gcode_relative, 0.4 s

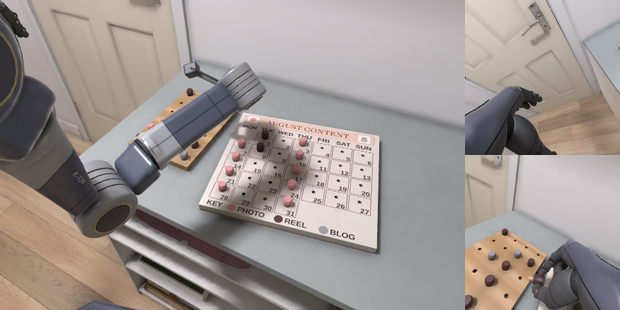R 552 -301 847, 14 35 -93, 99 -8 12, 6, tips 15 33 124, 15 62 125, 7 44 64, -10 42 57, -22 41 51. L 514 207 1006, 0 0 -100, -100 0 0, 96, tips 15 12 123, 21 -106 124, 4 -106 125, -13 -107 122, -28 -104 102. Base. Camera -80 -486 1353, 69 18 -70, 23 -97 -3

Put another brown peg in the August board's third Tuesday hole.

T1 G91 G1 X-21.2 Y-19.4 Z0.7 A-15.2 B-1.1 C4.9 S0.0
